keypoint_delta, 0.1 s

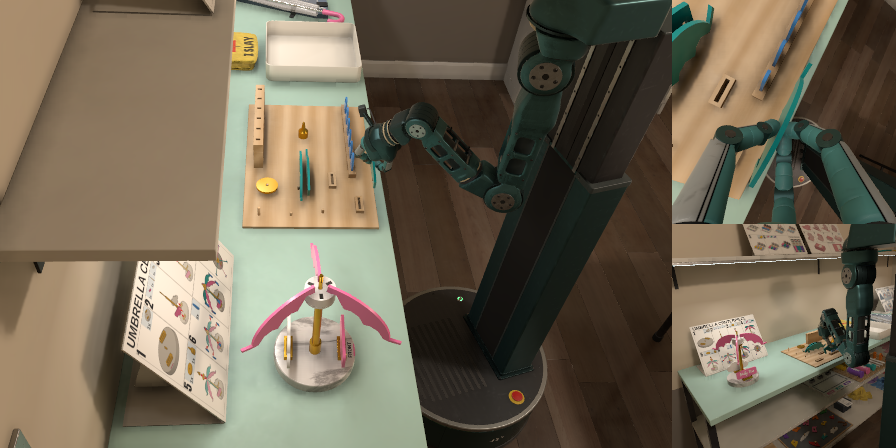R 179 1082 1266, -2 89 45, 100 0 5, 2, tips 0 -14 152, 5 3 151, -6 4 150. Base. Camera 1183, 5 72 69, 100 -7 0

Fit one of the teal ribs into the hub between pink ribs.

R501494500495500500504500501t500517491i482489487m518490488 B500500500
